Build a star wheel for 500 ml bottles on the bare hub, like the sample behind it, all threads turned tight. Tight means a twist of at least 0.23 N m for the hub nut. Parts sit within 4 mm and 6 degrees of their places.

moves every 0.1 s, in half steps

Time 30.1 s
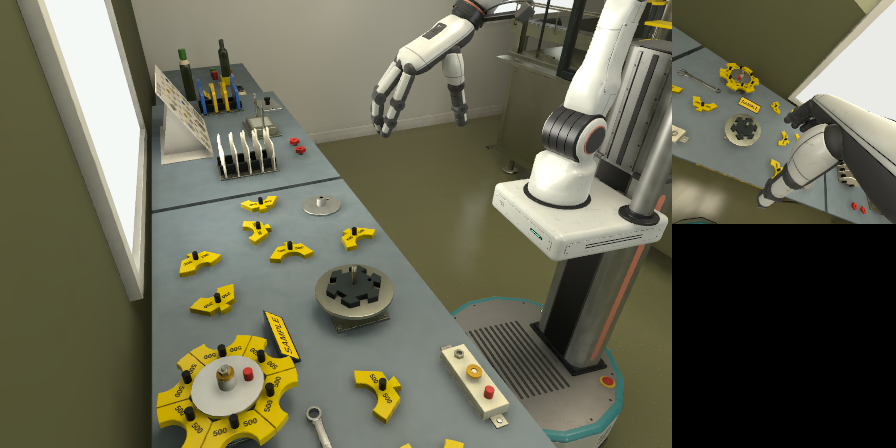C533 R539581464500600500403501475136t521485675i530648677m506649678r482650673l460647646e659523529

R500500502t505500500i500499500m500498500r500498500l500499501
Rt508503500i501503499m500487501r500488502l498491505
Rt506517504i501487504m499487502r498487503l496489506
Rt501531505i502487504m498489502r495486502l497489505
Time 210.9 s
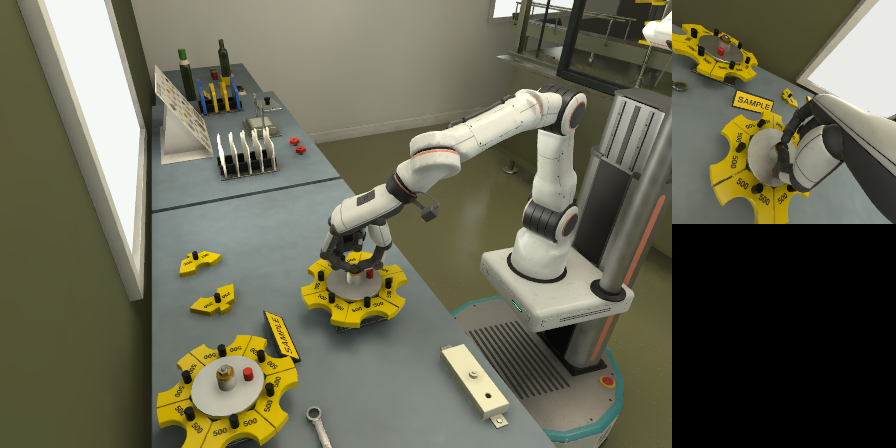C533 R504650435495600500400495506001t524550654i528582656m509564589r486560580l469559572e622589503

R504500502500518500500t504517492r499502499
R504500502500518500500
R504500502500518500500
R504500502500518500500
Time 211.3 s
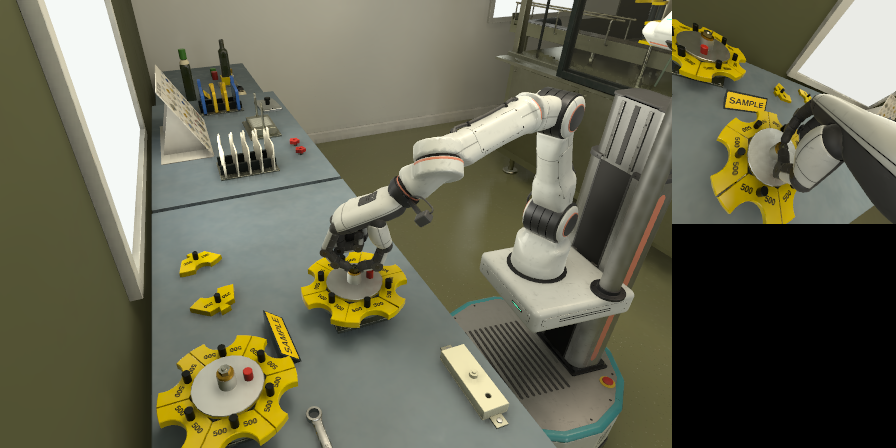C533 R504649435494600500402494519001t523550654i528583656m509564589r485561579l469560572e620590501

R502498502500500500500
hold
hold
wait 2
R502498502500502500500
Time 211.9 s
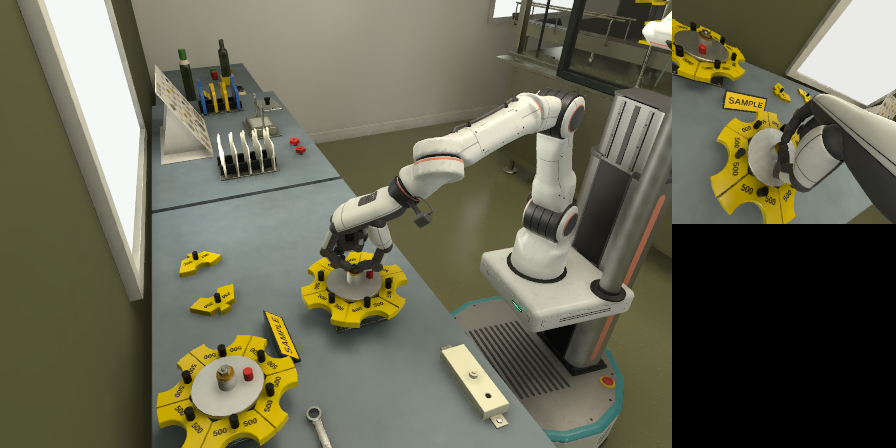C533 R504649435494600500402494519001t523550654i528583656m509564589r485561579l469560572e620590501

R502498502500508500500
R502498502500514500500t505517492i501483491
R502498502500518500500
R504498504500518500500
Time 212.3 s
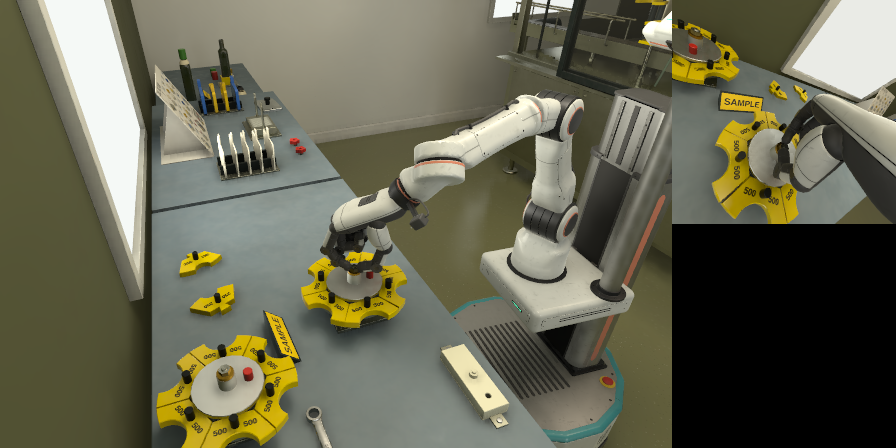C533 R504649434494600501404494527001t523550654i525583657m509564589r485561579l469560572e619591499

R504498504500518500500
R504498504500518500500
R504500502500518500500
R504500502500518500500
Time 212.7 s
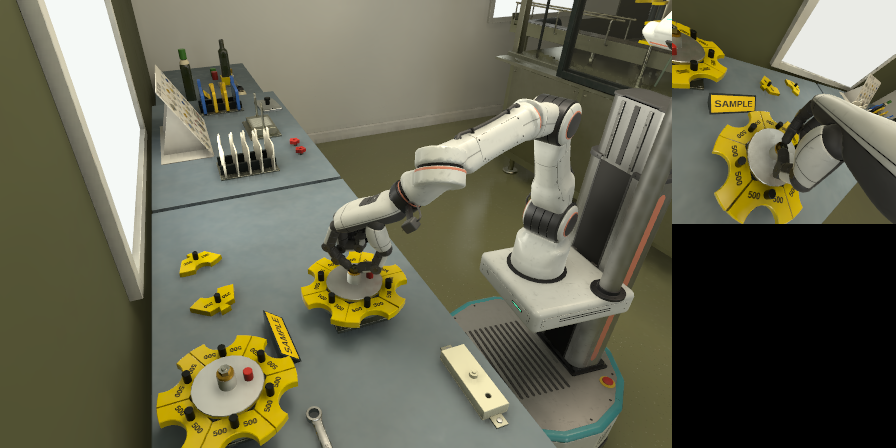C533 R504649435494600501408494539002t524550654i525583657m509564589r485561579l469560572e617592496

R504500502500520500500
R504500502500518498500
R502500500500518498500
R504500500500518500500
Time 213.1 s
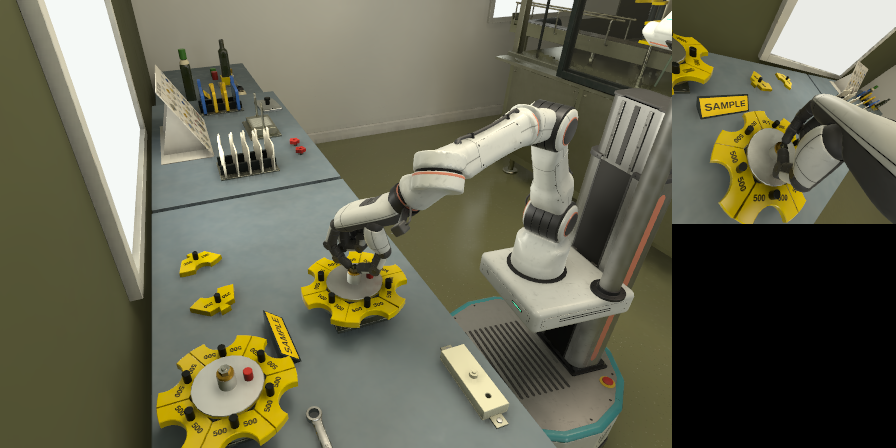C533 R504649435494600502414494551002t524550655i525583657m509564589r485561579l469560572e614594492

R504500502500518500500
R504500502500518498500
R504500500500518498500
R504500500500516500500
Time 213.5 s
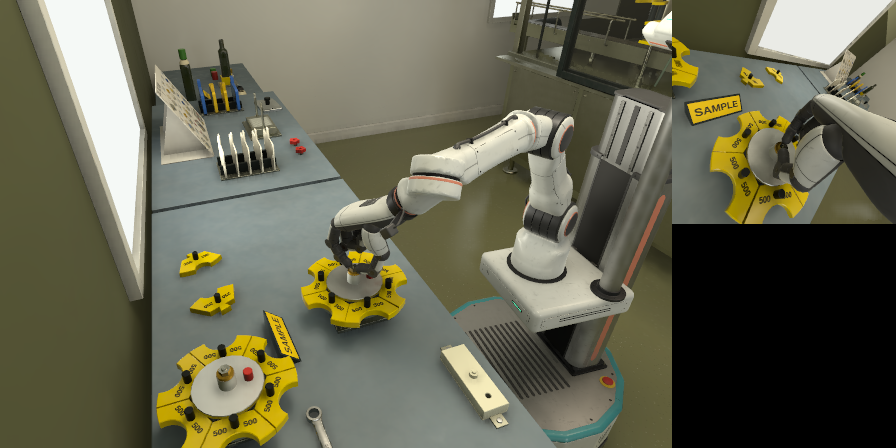C533 R505649435495600503422494562002t523550655i525583657m509564589r485561579l469560572e611597489

R504500500500512500500
hold
hold
Rt505513494i503487493
R502498502t502504498i501495498
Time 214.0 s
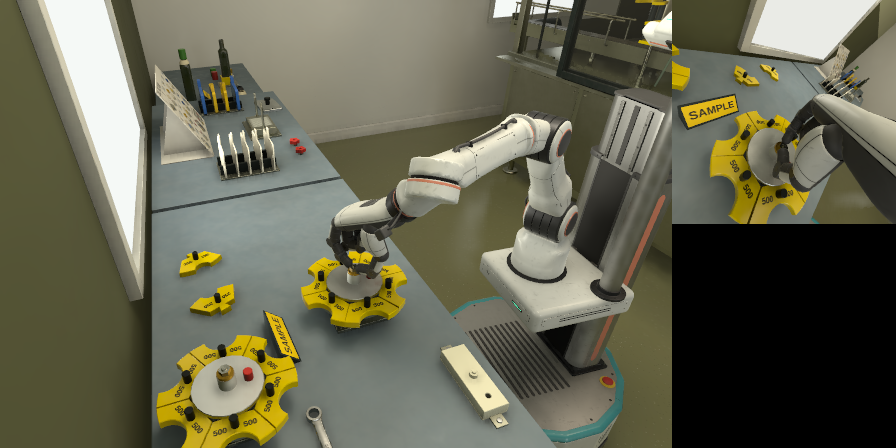C533 R505649435495600503425494566002t524550655i526583657m509564589r485561579l469560572e610598487

Rt500499500i500501500
hold
Rt500497500i500502500
R502498502t500497500i500502500
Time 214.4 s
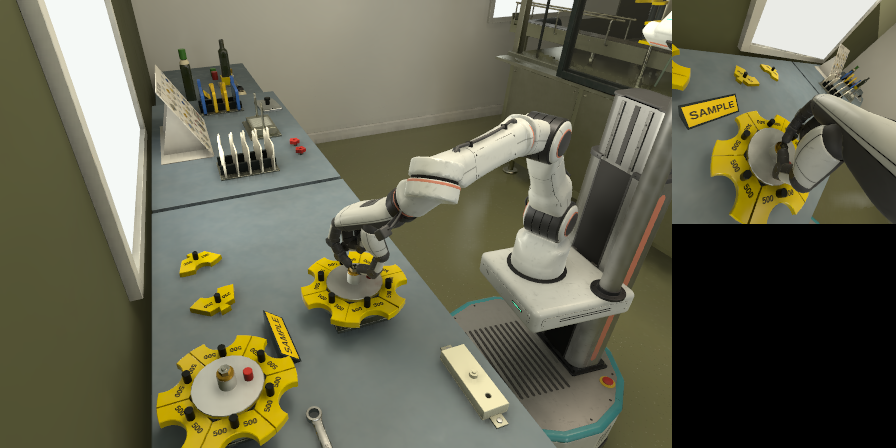C533 R505649434495600503425494566005t524548654i525585657m509564589r485561579l469560572e610598487

R502494502t500494500i499506499m500499502r500499502l500499502
R502490502498500498500t500490500i498512499m500499508l500500504
R500486502498500496500t500486502i498515499m500497511r500497508l501498505
R498484502498500496500t497484509i497516509m500498510r500498505l502497508
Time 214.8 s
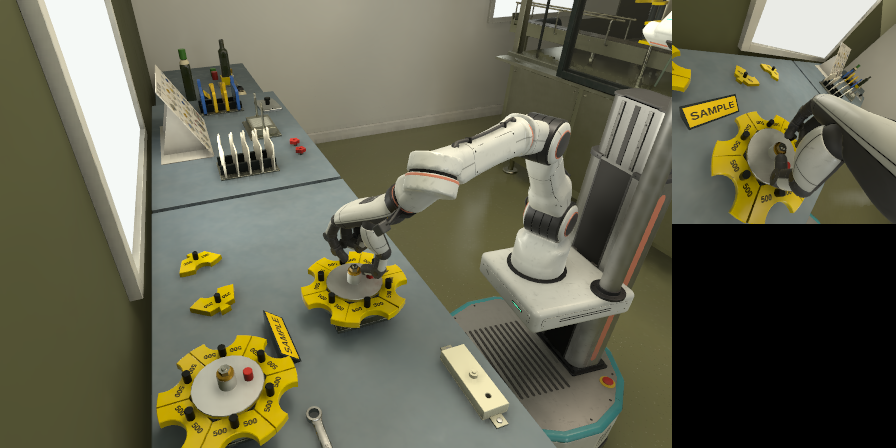C533 R505647434497600502425496566023t524536656i523599657m509561599r486559585l469558577e609599487

R500484502498500496500t496485516i498511517m500500508r501496506l501498505
R500482504496500496500t497488515r501497505l500500504
R500482502m500501503r500498504l500500502
R500486502498498498500i500503502r500500503l501500502
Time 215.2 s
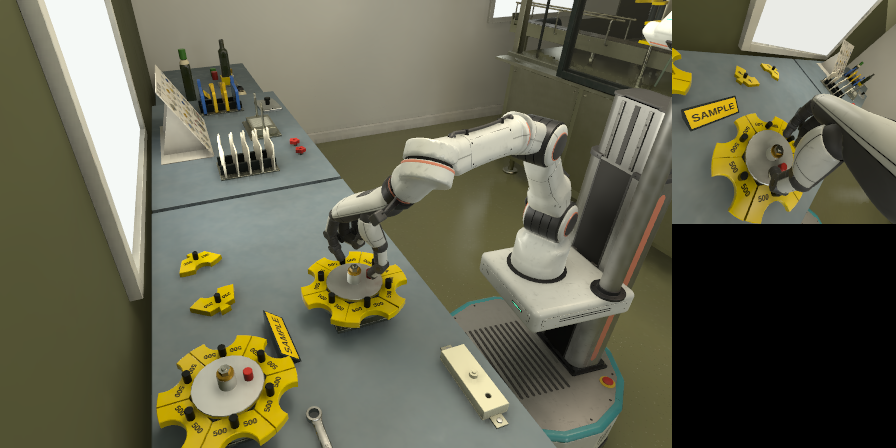C533 R505644434499600500425499566042t520522672i522608673m509562605r486555591l469557582e608600486

Rt499499501r500501502
Rt501499501r500501502l501499502
Rt501496501
Rt502501500r500501502
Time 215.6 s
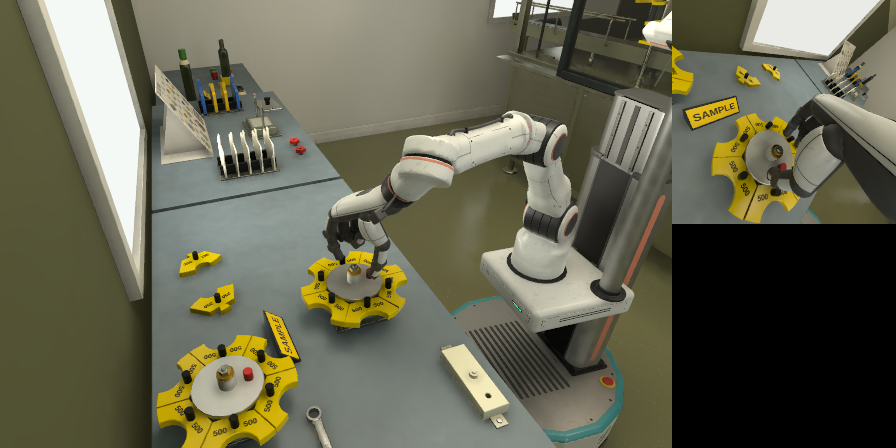C533 R505644434500600500424500566046t521519674i522611674m509562605r486556593l470556584e607600486

Rt501504498i500497495
R502498502500498500500t501509492i501491485
R502498504502494502500t502510483i502488484
R500500504502488504500t502510484i502490489
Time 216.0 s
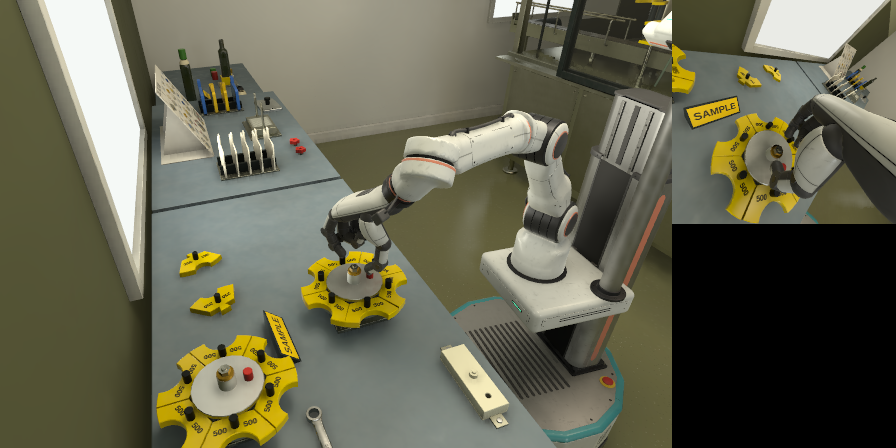C533 R505644434499600501422499563029t523531661i523600659m509562605r486557594l470556584e608599487

R500502504502484504500t501509489i501490496
R498502504502482504500t501509496i501493499
R498500504502484504500i501494500
R500500504502490502500i501495500
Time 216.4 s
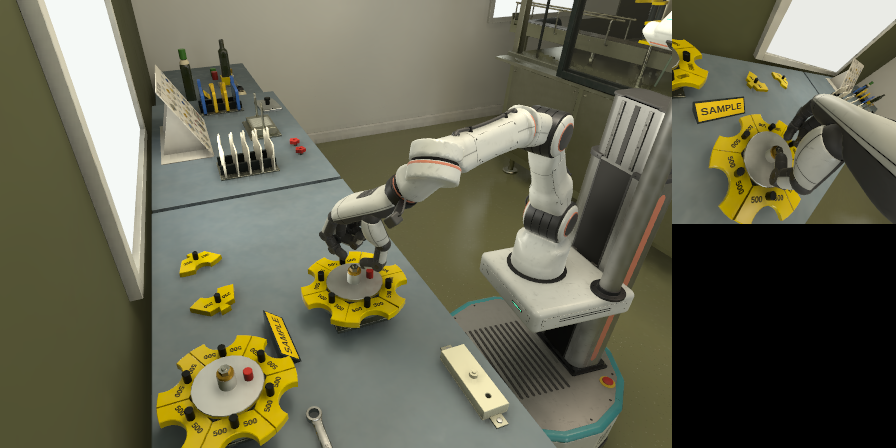C533 R504645435497600503415496553015t524540654i525591657m509562605r486557594l470556584e612596490

R502500504500494502500t500503500
R502504504
R502506504t500502500
R500504502t500503500
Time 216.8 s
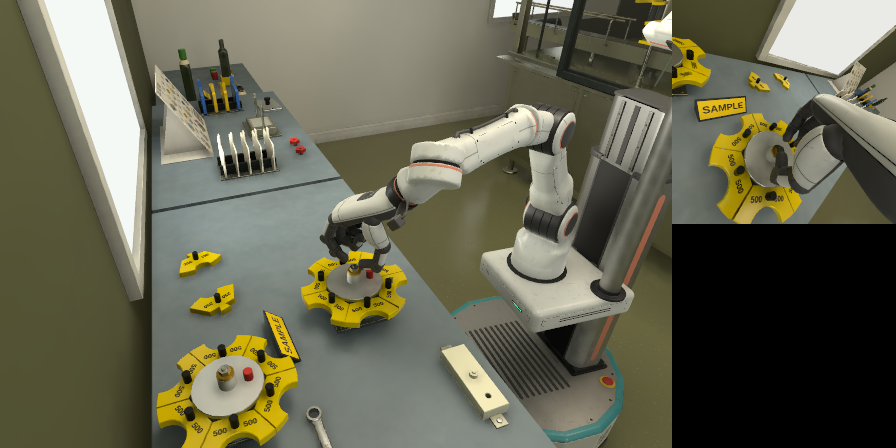C533 R504646435496600503414495551011t525543655i525589657m509562605r486557594l470556584e613595491

Rt500500499i500497499r499500499
R502498504t500501500i500499500r499500500
Ri500498499
Ri500501500
R502502502t500501500
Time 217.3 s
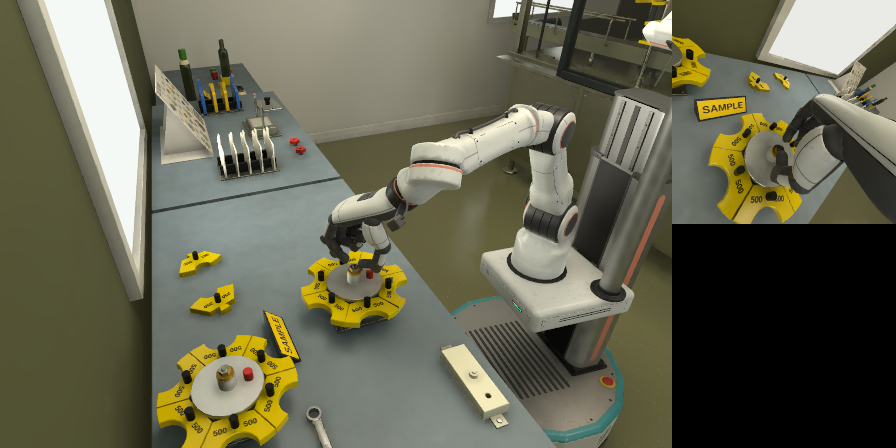C533 R504646435496600503414495551009t525544655i525587656m509562605r486557594l470556584e613595491

R502506502
R502508504
R502506504
R500508502
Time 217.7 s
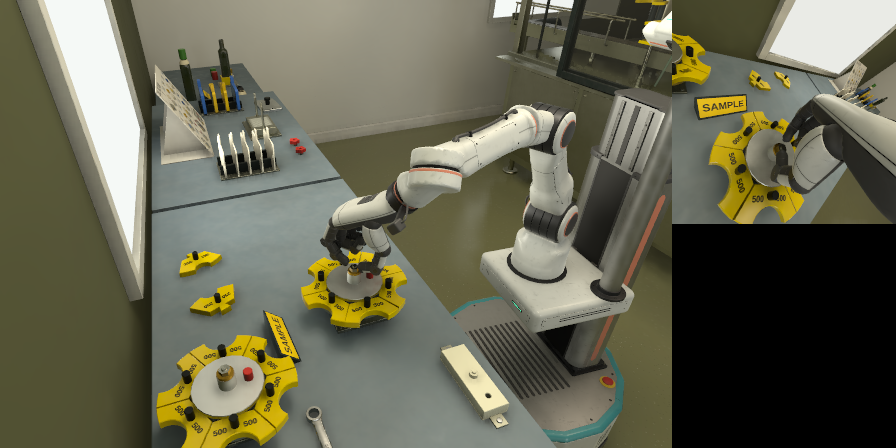C533 R504648435496600503414495551009t525545654i525588656m509562605r486557594l470556584e613595492

R500508502500498502500
R502508504
R502498504500500500500
hold
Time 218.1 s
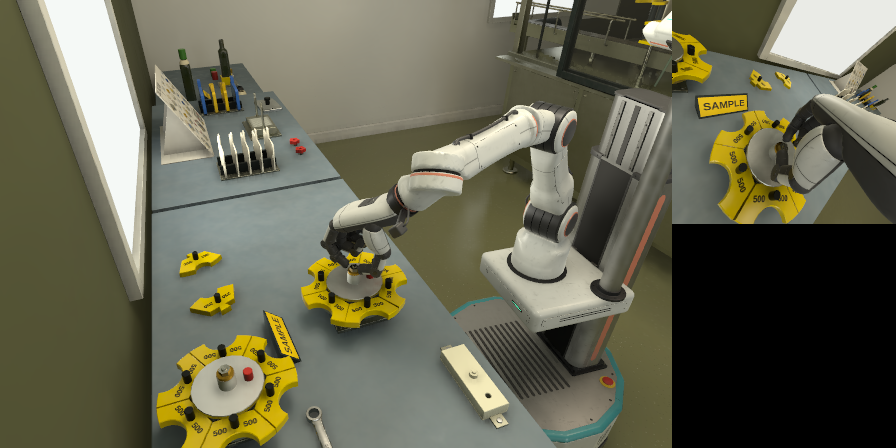C533 R504650435495600503414494551008t525546654i525588656m509562605r486557594l470556584e614595492

R500498502
Rt500499501
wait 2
Rt500501501i500499500
R502500502t500504500i500495500
hold
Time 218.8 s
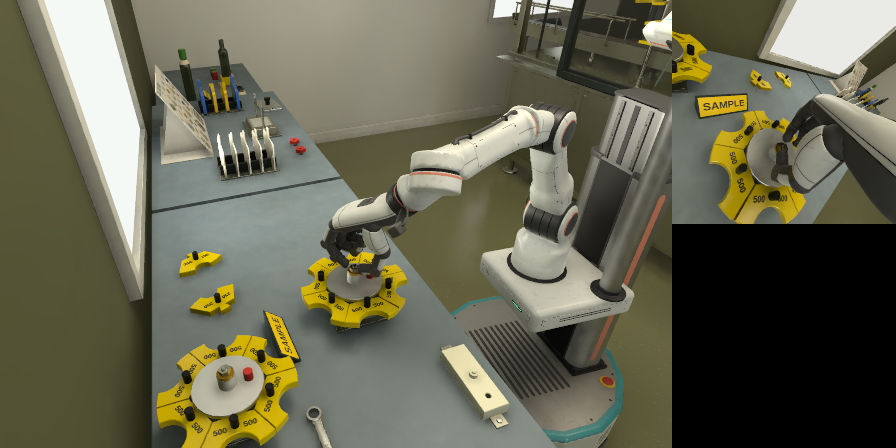C533 R504649435496600503414495551006t524547654i525587656m509562605r486557594l470556584e613595492

Rt500504500i500495500
Rt500498500i501495500
Rt500498500i500499500
Rt501505498i501494497m500500499r500501498l500500499
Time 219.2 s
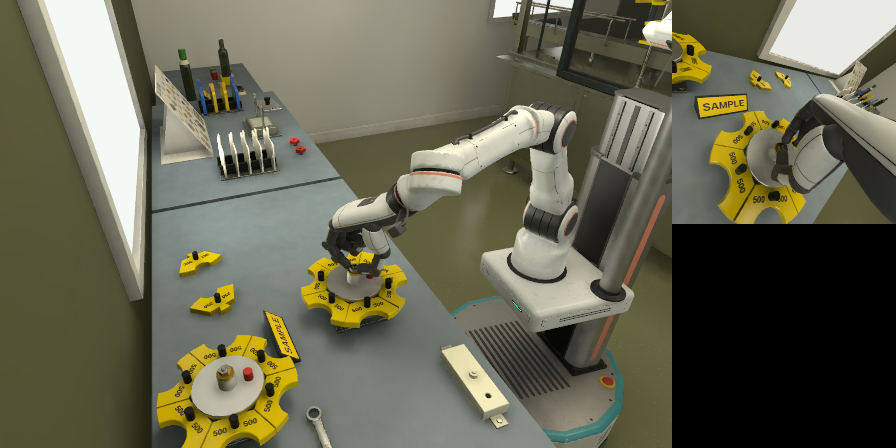C533 R504649435495600503414494551005t524546654i526583657m509562605r486557594l470556584e613595492

Rt502514495i502489494m500500495r500500496l501500496
Rt502518492i503484491r500500496
Rm500500495r500500496l501501496
Rt502517493i503484492m500500496r500500496l501501496
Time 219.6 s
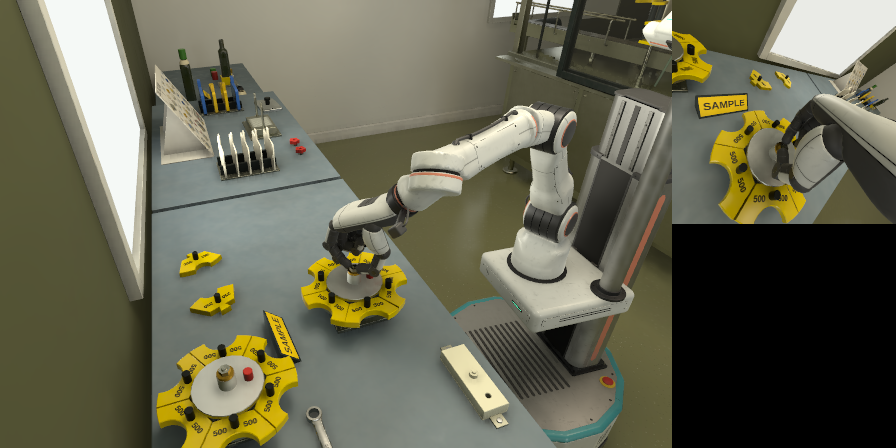C533 R504650435495600503414495551001t525549654i526582656m509562600r486557589l470556580e613595492

Rm500500496r500501496
Rm500500496r500501496l501501497
Rt502517492i503484491m500500496r500501496l500501497
R500500504500502500500m500500496r500501496l500501497
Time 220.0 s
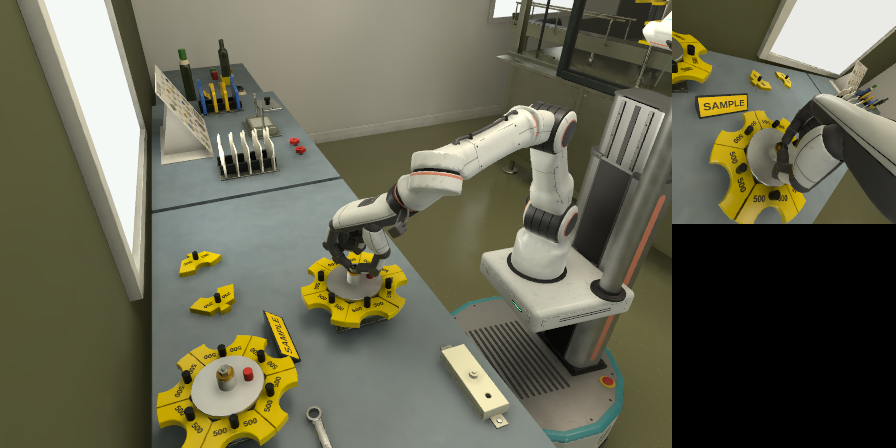C533 R504649435495600503414495551001t524549654i526582656m509562594r486558584l470558576e613595492

R500500504500508500500m500500496r500501496l500501497
R502500502500514500500
R502500502498518500500m500501497r499502498l500501498
R502502504500518500500
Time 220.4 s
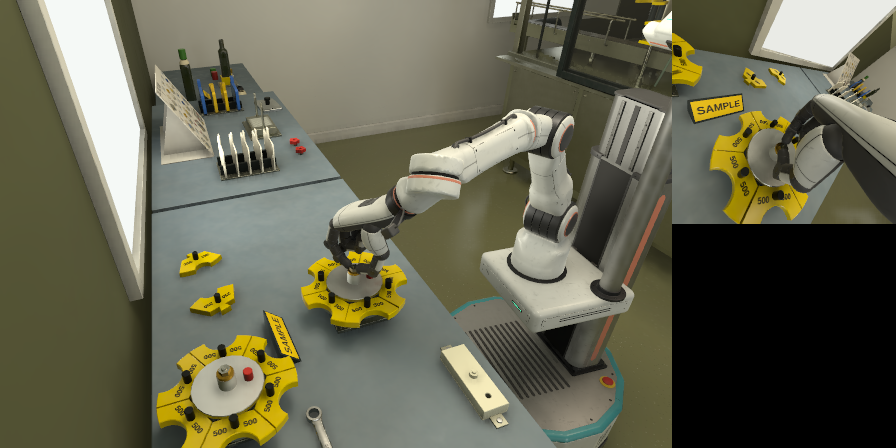C533 R504649435495600503420495559002t523549654i526582656m509563590r486559580l469559573e612596490

R502502504500518500500
R502500504500520498500m500501499r500502499
R502502504500520498500
R502502504500520500500
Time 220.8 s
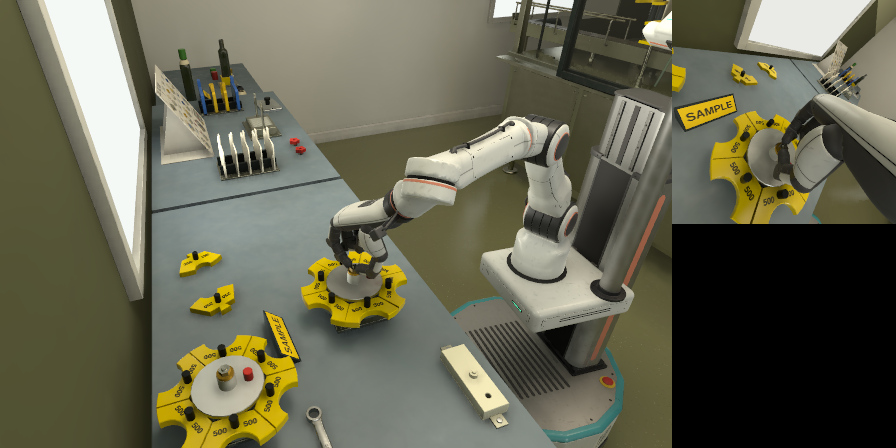C533 R504649435496600504428494569003t522549654i526582657m509564589r486561580l469559572e608600486

R502502504500520500500
R502502504500518498500
R502502504500518498500
R502502502500520500500
